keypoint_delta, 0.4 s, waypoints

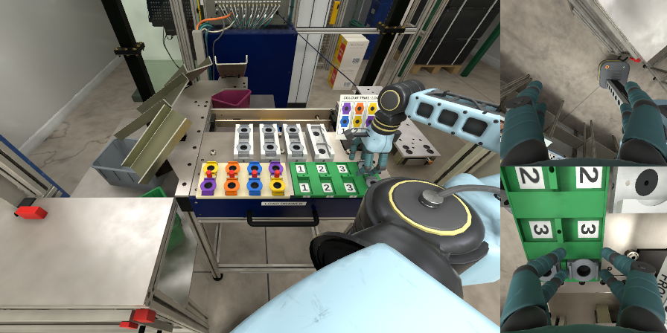R 338 467 430, 0 100 0, 0 0 100, 47, tips 19 -32 131, 19 31 131, -19 32 131, -19 -32 131. L -530 56 -183, 0 100 0, 74 0 67, 112, tips 19 66 131, 19 -66 131, -19 -66 131, -19 66 131. Base. Head -42 48. Camera 504, 0 74 67, 100 0 0

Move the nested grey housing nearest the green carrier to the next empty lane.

R500484500500499475500499525t500488500i500513500m500512500r500489500 L500500500 E500500
